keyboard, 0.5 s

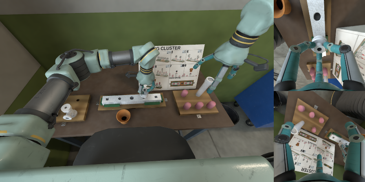R 320 319 315, 0 100 0, -100 0 -5, 142, tips 0 -82 147, 71 41 147, -71 41 147. L 44 483 372, 0 100 0, -46 0 89, 26, tips 0 22 146, 18 -10 146, -18 -11 146. Base. Head -3 53. Camera 612, 0 80 60, 100 0 0

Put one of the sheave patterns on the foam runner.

L> a1 f12 x15
